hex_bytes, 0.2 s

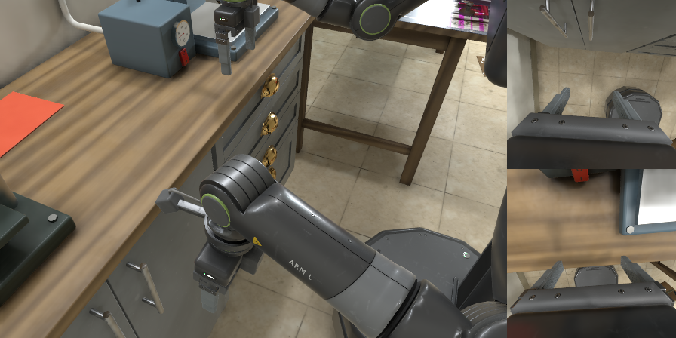R -40 443 801, 0 100 0, 42 0 91, 110. L -51 531 304, -14 99 6, 42 0 91, 82. Camera 1344, -1 71 71, 100 2 0

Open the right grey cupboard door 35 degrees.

8008008008008008000008E97D88DF7FE9A77FF8C9
